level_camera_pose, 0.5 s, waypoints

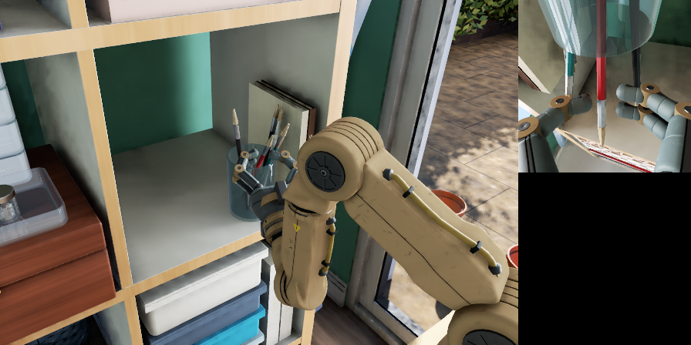R 15 361 639, -24 -41 88, -96 -2 -27, 20, tips 0 -18 108, 10 16 109, -10 16 109. Camera 514, 1 53 85, 100 -3 0
R504590410476459588404498473020t500500500i500500500m500500500

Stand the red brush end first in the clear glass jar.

R501599397500483599400495499020
